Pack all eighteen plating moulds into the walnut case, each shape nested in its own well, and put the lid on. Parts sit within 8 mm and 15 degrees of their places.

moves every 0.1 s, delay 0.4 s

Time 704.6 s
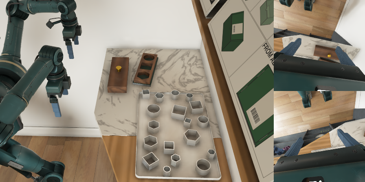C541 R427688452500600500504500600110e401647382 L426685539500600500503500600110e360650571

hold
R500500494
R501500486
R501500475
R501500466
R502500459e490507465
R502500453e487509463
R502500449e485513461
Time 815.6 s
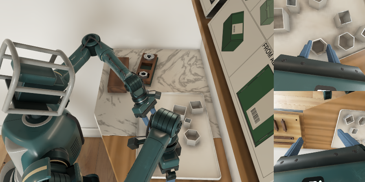C541 R515688376500600500474500597110e477666320 L518739472544586473445502417046e446680544

L498461521500494500500e483486504
L496476537500490500500e475494511
L495491549500487500500e471503516
L494498554500485501500e471508517
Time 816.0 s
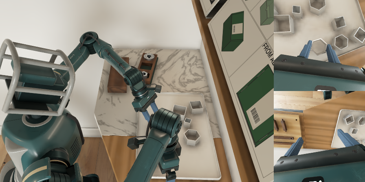C541 R515688376500600500474500597110e477666320 L518726473544586474447502416046e444676544

L494500554500485501500e471508515
L494501554500485500500
L494500554500485500500
L494500554500484500500
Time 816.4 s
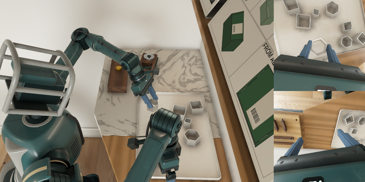C541 R515688376500600500474500597110e477666320 L516720493548586482463502407046e432676550

L494500554500484500500
L494500554500485500500e479508506
L494500552500485501500e482505504
L494500550500486501500e486506503
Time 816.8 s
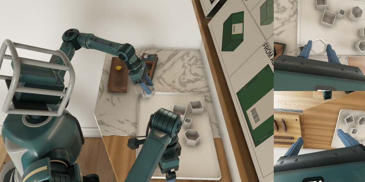C541 R515688376500600500474500597110e477666320 L514720516551586493485501401046e420681556

L494500547500487500500e488507503
L495500542500488500500e490504502
L495501538500489500500
L496502534500490500500
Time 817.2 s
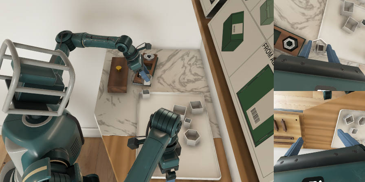C541 R515688376500600500474500597110e477666320 L511720539550586504507500400046e412685558

L496505529500492500500
L497510522501494500500
L498513515501495500500
L499513509500497500500
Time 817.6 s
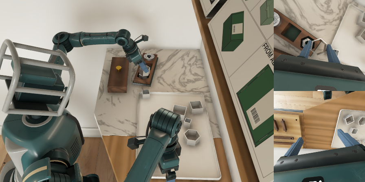C541 R515688376500600500474500597110e477666320 L509720556549586511523500403046e409687559

L499511505
L500509502
L500506500
hold
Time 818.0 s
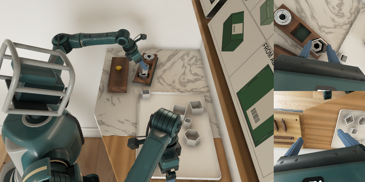C541 R515688376500600500474500597110e477666320 L508725563548586515530500405046e407689559

hold
hold
L500500500500499500500
L500502500
